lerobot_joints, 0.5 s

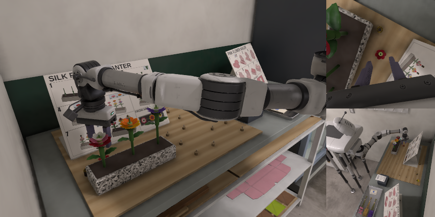R joints -79 99 93 57 81 92 73, 664 508 82, 0 0 -100, 78 62 0, 43. Torso joints 616. Base. Camera 73 671 443, 75 -52 -40, -58 -81 -4
{"j1.pos": -78.9, "j2.pos": 98.6, "j3.pos": 93.3, "j4.pos": 57.3, "j5.pos": 81.0, "j6.pos": 92.1, "j7.pos": 73.1, "grip.pos": 39, "t1.pos": 615.8, "forward.pos": 0.0, "left.pos": 0.0, "turn_left.pos": 0.0}

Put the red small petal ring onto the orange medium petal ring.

{"j1.pos": -79.1, "j2.pos": 97.0, "j3.pos": 94.2, "j4.pos": 58.0, "j5.pos": 81.8, "j6.pos": 90.4, "j7.pos": 70.8, "grip.pos": 39, "t1.pos": 615.8, "forward.pos": 0.0, "left.pos": 0.1, "turn_left.pos": 0.0}
